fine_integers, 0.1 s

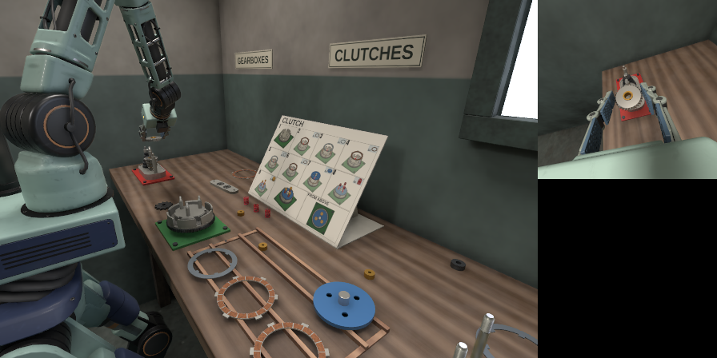R 303 478 192, 0 82 -57, 100 -1 0, 57. Base. Camera 64 -641 417, 52 78 -35, 83 -56 0
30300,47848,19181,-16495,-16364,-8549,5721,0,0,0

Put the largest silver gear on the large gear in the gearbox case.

30031,52251,16709,-16324,-16484,-8455,4862,1,-8,-1
